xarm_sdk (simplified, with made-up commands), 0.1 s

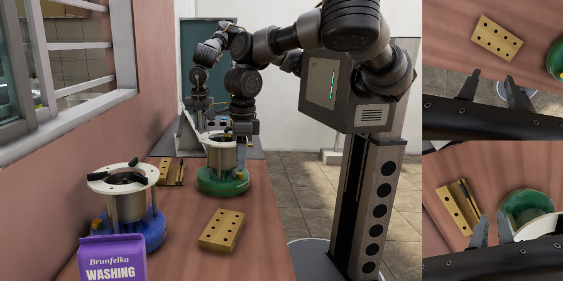R 559 -163 206, -1 0 -100, -97 24 1, 17. L 503 300 237, 0 0 -100, -20 -98 0, 44. Base. Camera 696 1030 542, -15 -94 -31, -99 15 0
right.set_servo_cartesian([558.7, -162.7, 205.9, 179.6, 0.2, -104.1])
right.set_gripper_position(129)
left.set_servo_cartesian([503.3, 299.7, 236.5, 180.0, 0.2, -11.4])
left.set_gripper_position(341)
base.move(0.0, 0.0, 0.0)

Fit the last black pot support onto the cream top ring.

right.set_servo_cartesian([596.8, -190.1, 175.3, 180.1, -0.1, -101.1])
left.set_servo_cartesian([503.0, 299.8, 236.7, 179.9, 0.2, -11.4])
base.move(-0.1, 0.0, 0.0)
